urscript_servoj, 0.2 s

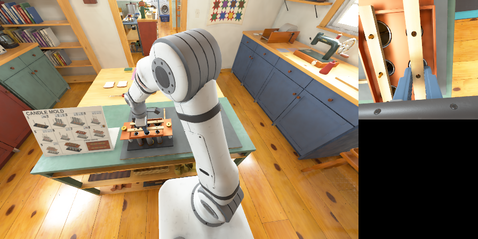R joints -37 21 114 0 45 127, 434 280 183, 0 0 -100, -100 1 0, 17. Torso joints 511. Base. Head -7 49. Camera 1 140 739, 65 -8 -75, -12 -99 0
servoj([-0.6422, 0.3641, 1.9919, -0.0010, 0.7805, 2.2247])
rq_move(214)
set_torso([0.511])
set_base([0.000, 0.000, 0.0000])
set_head([-0.1221, 0.8549])

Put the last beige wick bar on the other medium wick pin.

servoj([-0.6423, 0.3752, 1.9984, -0.0011, 0.7630, 2.2256])
rq_move(235)
set_base([0.000, 0.000, 0.0004])
set_head([-0.1202, 0.8549])
